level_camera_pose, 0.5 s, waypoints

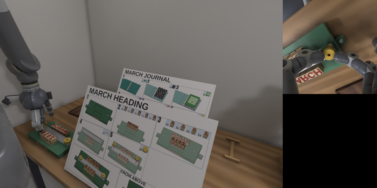R -441 423 573, 0 100 0, -41 0 91, 17, tips 0 -23 158, 30 96 176, 0 18 160, -30 96 176. Base. Camera 1265, 1 42 91, 100 -2 0
R390606393500600500459500591017t500500500i500500500m500500500r500500500 B500500500

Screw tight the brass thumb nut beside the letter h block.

R391606394499600500557500582003t500510495i500499501m500487493r500498500
